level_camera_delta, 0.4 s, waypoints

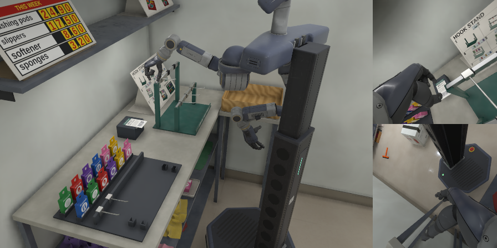R 439 966 1490, 68 43 59, 8 76 -65, 96, tips 15 -12 123, 21 106 124, 4 106 125, -13 107 122, -28 104 102. L -164 625 1519, 0 100 0, 95 0 -32, 17, tips 15 -24 124, 15 -69 125, 6 -43 74, -10 -40 66, -22 -39 59. Base. Camera 944, 1 51 86, 100 -1 0

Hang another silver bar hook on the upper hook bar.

R500500500500500500500 L472532362500499500499t500500500i500500500m500500500r500500500l500500500 B500500500
